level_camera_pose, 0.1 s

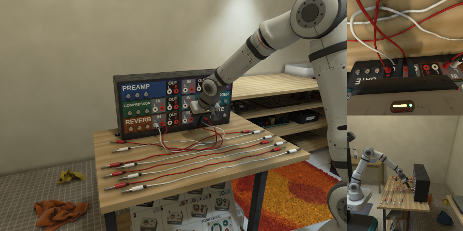R 98 361 881, -20 84 50, -93 -1 -37, 11. Base. Camera 422, 0 35 94, 100 1 0
R525590470480584550407499463011 B500500500

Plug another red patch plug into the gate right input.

R524590472480584550407499463000
